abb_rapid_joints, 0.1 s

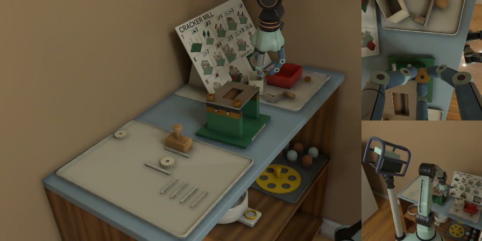R joints 18 6 119 -6 41 -144, 381 -153 163, 7 -14 -99, -65 74 -15, 18, tips 0 -17 146, 15 9 146, -14 8 145. Torso joints 279. Base. Camera 303 1030 713, 25 -82 -52, -97 -24 -9
MoveAbsJ [17.9,6.3,119.3,-6.1,40.8,-144.4], vmax, fine, tool0;
g_MoveTo 18.3;
Set_thumb [0.0,-17.1,145.9];
Set_index [15.3,9.4,146.3];
Set_middle [-14.1,8.5,145.5];
Set_torso [278.5];
Set_base [0.0,0.0,0.0];

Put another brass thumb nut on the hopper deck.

MoveAbsJ [13.3,5.7,118.5,-8.0,40.4,-151.6], vmax, fine, tool0;
g_MoveTo 3.9;
Set_thumb [0.0,-6.3,140.9];
Set_index [-1.7,-1.6,136.3];
Set_middle [0.2,1.5,137.7];
Set_base [0.0,0.2,0.0];
